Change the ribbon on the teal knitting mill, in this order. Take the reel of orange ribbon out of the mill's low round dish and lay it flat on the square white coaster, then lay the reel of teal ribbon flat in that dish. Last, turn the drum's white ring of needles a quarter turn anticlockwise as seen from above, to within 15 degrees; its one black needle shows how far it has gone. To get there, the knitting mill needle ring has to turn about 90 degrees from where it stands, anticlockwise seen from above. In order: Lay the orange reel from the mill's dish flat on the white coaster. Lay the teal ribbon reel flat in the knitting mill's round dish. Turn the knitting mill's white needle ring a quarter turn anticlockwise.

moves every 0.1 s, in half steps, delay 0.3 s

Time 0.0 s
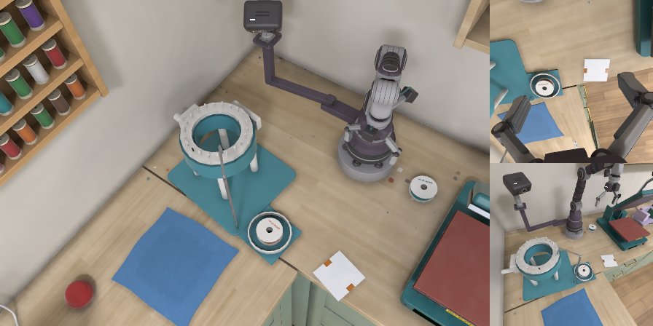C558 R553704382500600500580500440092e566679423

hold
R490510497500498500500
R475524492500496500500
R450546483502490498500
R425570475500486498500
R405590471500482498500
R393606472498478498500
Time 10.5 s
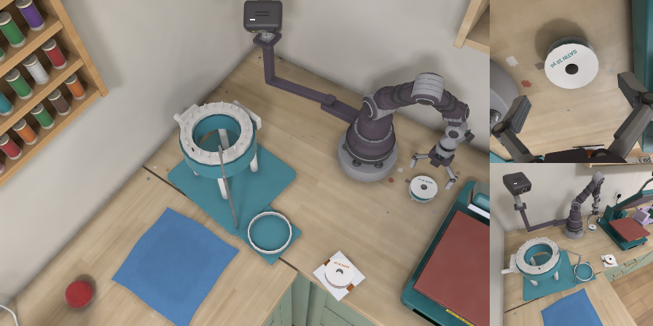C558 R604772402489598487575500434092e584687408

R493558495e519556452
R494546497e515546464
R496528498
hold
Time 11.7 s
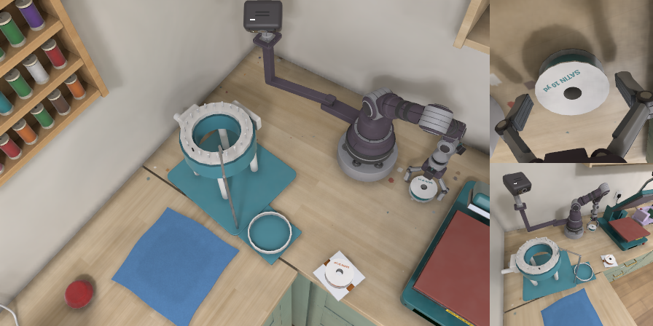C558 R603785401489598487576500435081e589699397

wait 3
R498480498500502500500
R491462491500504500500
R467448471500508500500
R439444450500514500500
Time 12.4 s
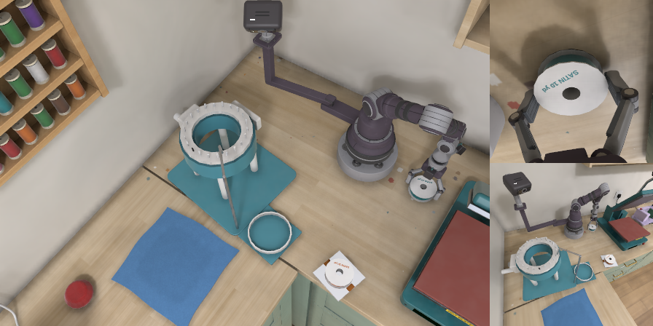C558 R603785401489598487576500435071e589699397

R407446435500518500500
R385452429500522502500
R367460430500522502500
R359468435500524502500
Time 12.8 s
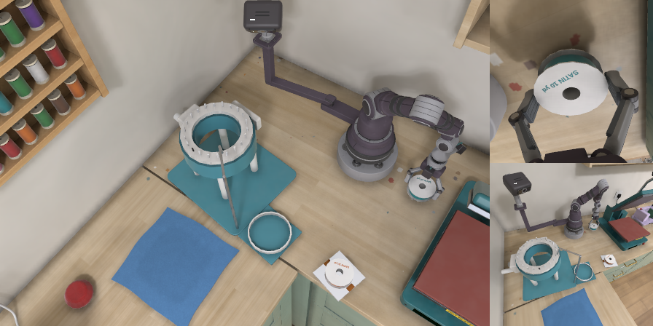C558 R599778397489599488573500432071e581692400

R354478440498522502500
R350486444498522502500
R348494448498520502500
R345502453498518502500
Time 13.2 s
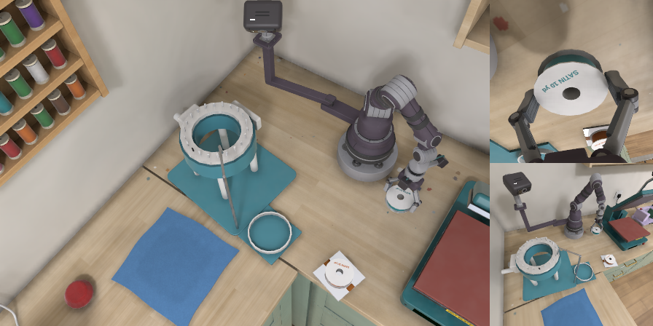C558 R580771386488599489565500424071e567685407

R342508461500516502500
R340512469500514502500
R339514477500514502500
R338516485500514502500
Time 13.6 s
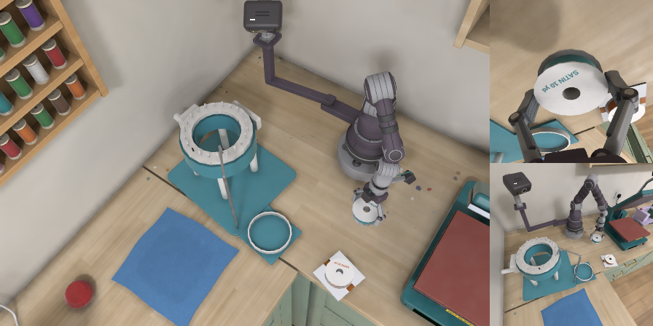C558 R553770376486599491555500416071e556686408

R336514490500514502500
R339512493498512502500
R347508497500510502500
R363506499500508504500
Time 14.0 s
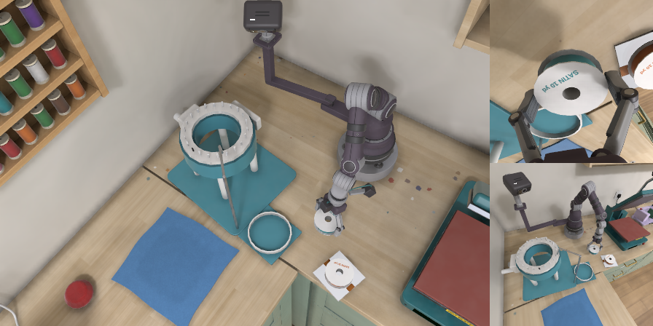C558 R531772372486599492549500413071e548690407

R392504500500506504500
R420504502
R452504501500502502500
hold
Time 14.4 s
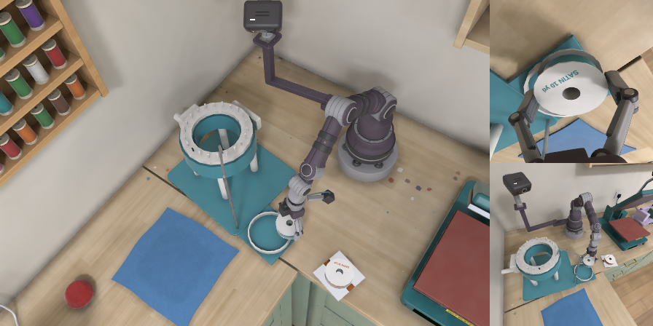C558 R507773371486599493543500410071e539699405

hold
hold
hold
hold
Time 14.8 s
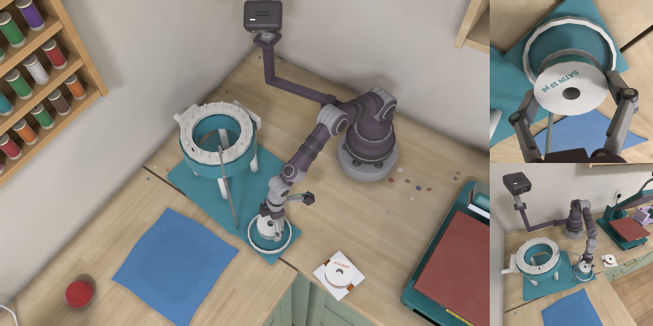C558 R497773372484598493542500409071e535705404

R500516500
R498532500
R498544498
R498548498
R498542498
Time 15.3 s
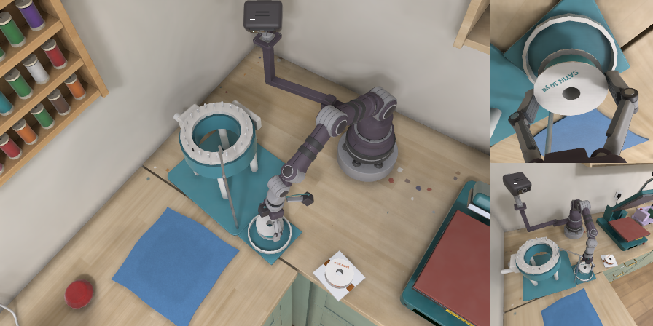C558 R496775372484598493542500409071e535706403

R500532500
R500518500
hold
hold
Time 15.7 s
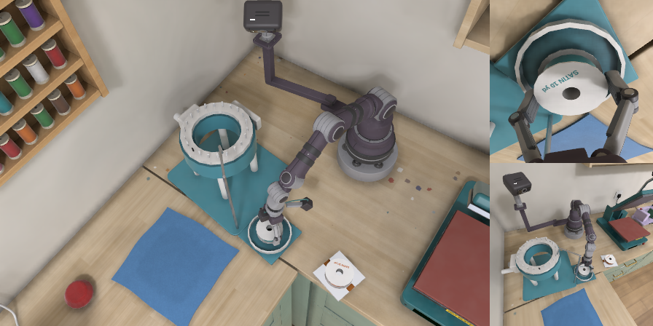C558 R496782371484598493542500409071e533711402

hold
R500502500500500500510
hold
hold
hold
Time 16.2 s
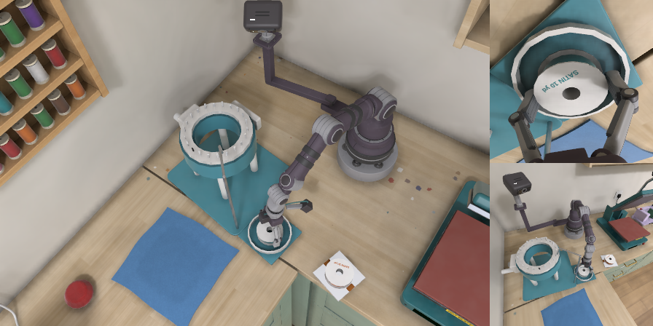C558 R496783371484598493542500409071e533711402

hold
hold
R498480502
R496458504502500500468
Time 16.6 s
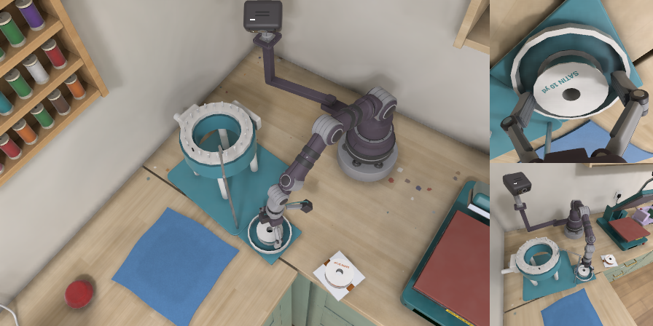C558 R496783371484598493542500409081e533711402

R488426517506496503500
R477400530513490505500
R472376539513486507500
R472360541511486505500
R476350539505486506500
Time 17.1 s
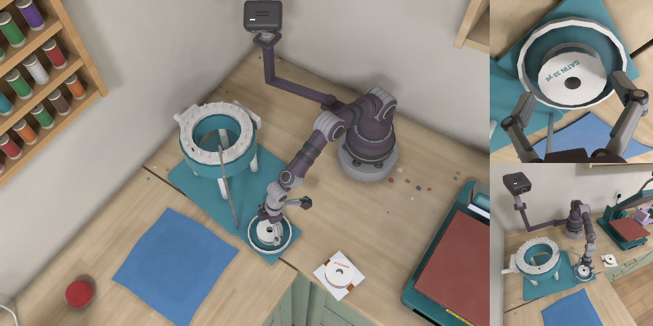C558 R495778372484598494542501409080e534708403

R479346536499486506500
R482346540495486507500
R481350550495488509500
R473368573495488509500
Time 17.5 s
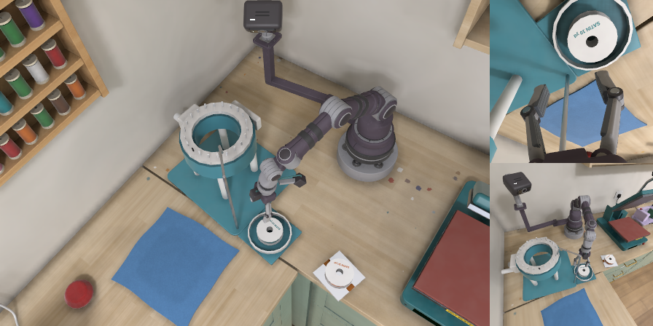C558 R491754379480598497549508413049e538697408

R465392594495488509500
R454432609495490507500
R450468609494494503500
R454496591496496498500
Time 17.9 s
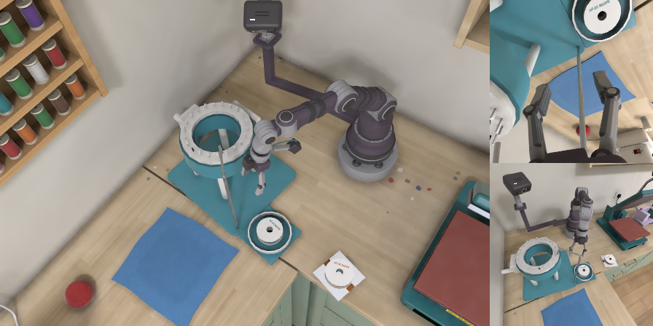C558 R487731388477597493555507417050e539692414

R464508568496498496500
R478510540
R488506519
hold
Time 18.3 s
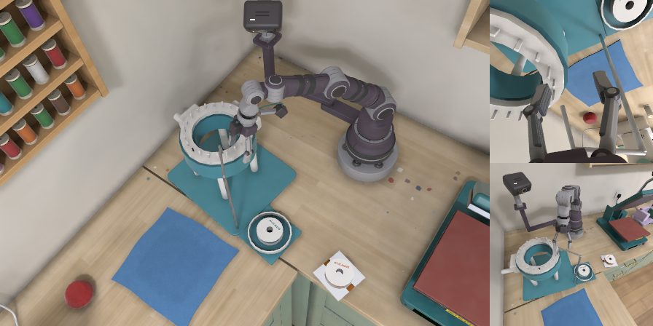C558 R480725402476596489558505419050e536693421

hold
hold
hold
R498518498
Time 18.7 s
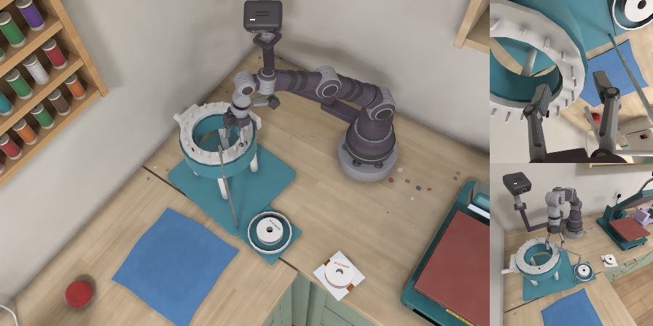C558 R477726407477596487559504419050e533695424

R496536498
R494546497
R496542498
R498528498
R500516500
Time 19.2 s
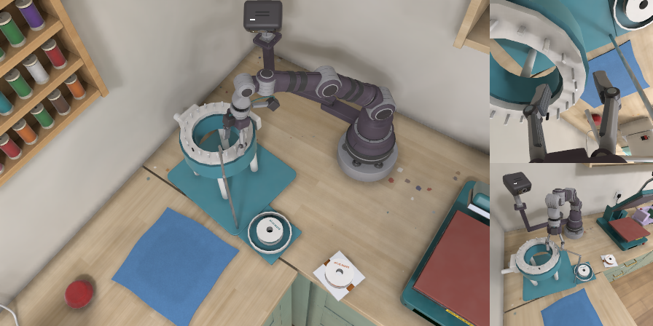C558 R477728407477596488558504419049e533695424

hold
R500502500500498500476
hold
hold
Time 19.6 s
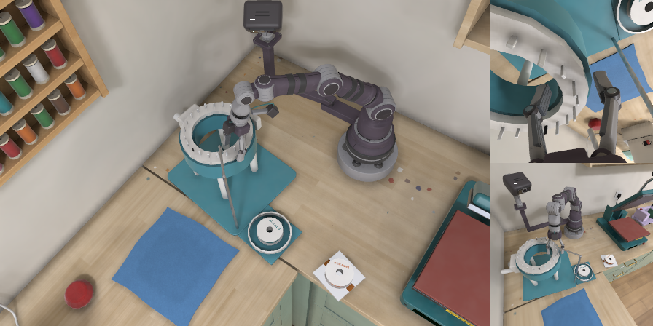C558 R477734407477596488558504419050e534694424

R500500500500500500500
hold
hold
hold
hold
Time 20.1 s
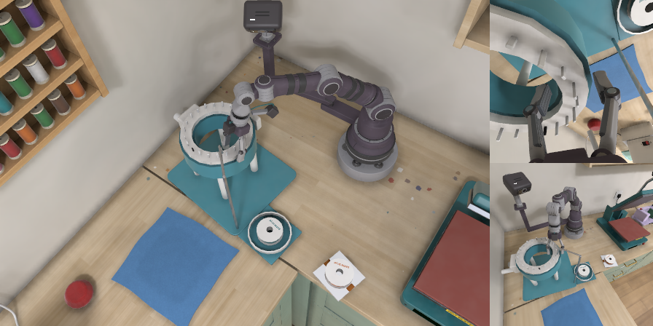C558 R477734407477596487559504419050e534694424

hold
hold
hold
hold
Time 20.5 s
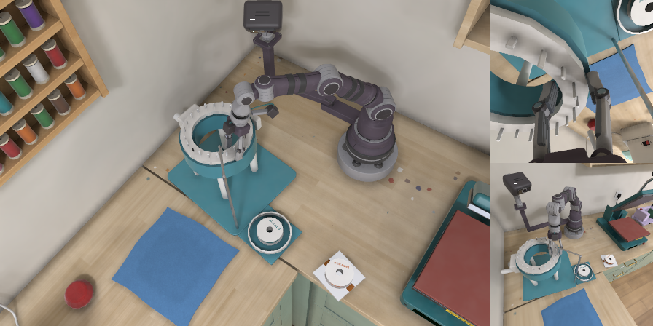C558 R476734407477596487559504419031e534694424

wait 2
R506500503502488496500
R513500509505476493500
R520500518509460489500
R524500524511450487500
R525502530513442487500
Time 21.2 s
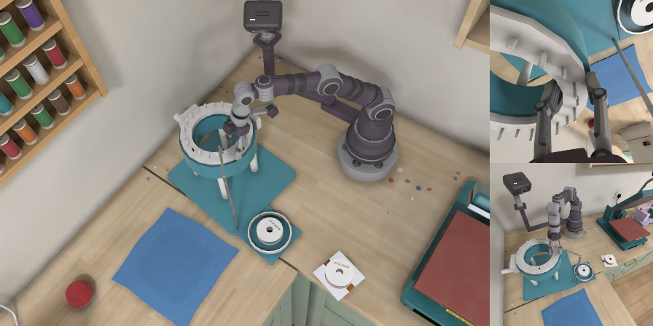C558 R477734407477597488560504420030e534694424

R523502534515438489500
R522502536515436491500
R518502538515436492500
R516502541514436495500
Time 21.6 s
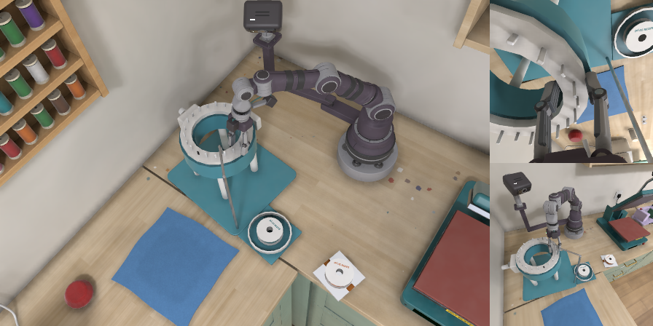C558 R480734411487598489580504440030e533695427

R512502541514436495500
R508502543514436497500
R504502542514436499500
R500502542514436499500
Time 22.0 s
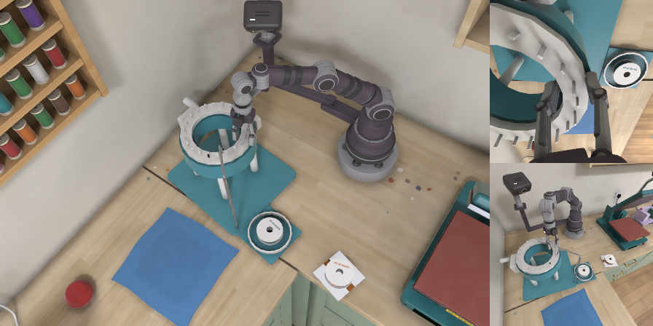C558 R483734417494600493596504471030e532695429

R498502542514438501500
R494502543514438503500
R490502541514436503500
R488502539515438505500
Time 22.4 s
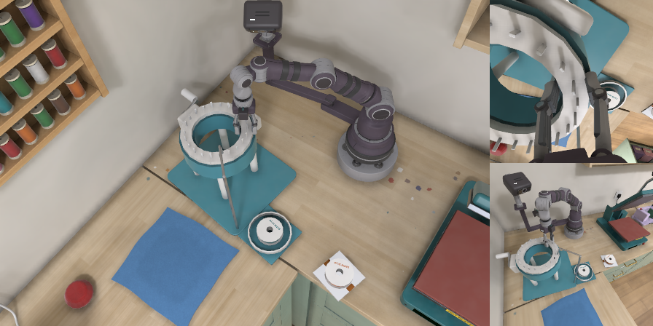C558 R484734423496600497600504501030e531696431

R486500538515440505500
R485500532513448505500
R486500525511458505500e496504504
Re500500502
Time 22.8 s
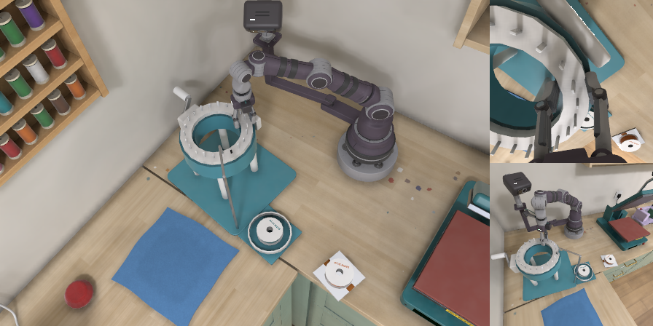C558 R483734429495600503593504535030e530698433

R497500508504486502500
hold
hold
hold
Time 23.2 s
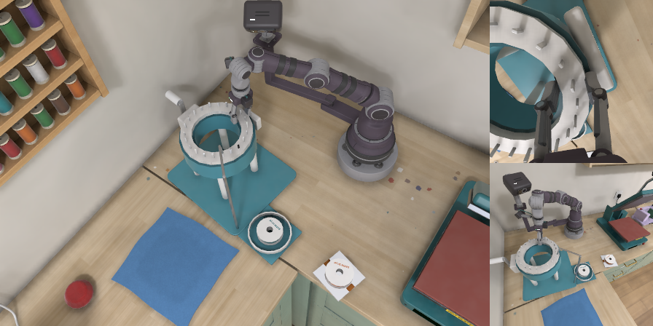C558 R481734434490599507582504557030e529700434

R500500500
hold
hold
hold
R500500500502500500520
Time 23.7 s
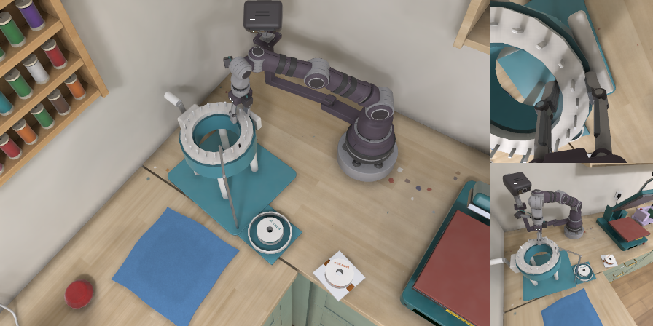C558 R480734434490599507580504560030e529700434

hold
hold
R500500500500500500500
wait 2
R500498500
